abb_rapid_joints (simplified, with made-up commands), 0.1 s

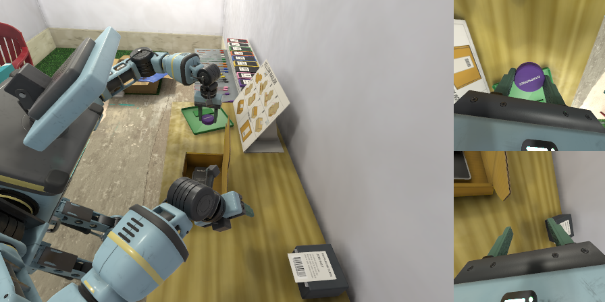R joints 147 49 -100 99 -89 63 -40, 631 -215 1031, 54 26 -80, 84 -4 55, 72. L joints 144 47 -104 84 -76 93 -69, 578 323 964, 0 0 -100, -97 24 0, 55. Torso joints 329. Base. Camera 533 -545 1582, 12 72 -68, 99 -10 7
T_ROB_R: MoveAbsJ [146.6,48.8,-99.9,98.8,-88.7,62.6,-39.6], v10, fine, tool0;
T_ROB_R: g_MoveTo 72.1;
T_ROB_L: MoveAbsJ [144.0,46.9,-104.4,83.6,-75.7,93.3,-68.7], v10, fine, tool0;
T_ROB_L: g_MoveTo 54.9;
Set_torso [329.2];
Set_base [0.0,0.0,0.0];

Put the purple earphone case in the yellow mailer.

T_ROB_R: MoveAbsJ [146.7,48.8,-99.8,98.7,-88.6,62.7,-39.6], v10, fine, tool0;
T_ROB_L: MoveAbsJ [146.0,42.9,-105.0,89.8,-72.5,91.5,-51.0], v400, fine, tool0;
T_ROB_L: g_MoveTo 50.0;
Set_torso [328.3];
Set_base [0.0,-0.1,0.0];
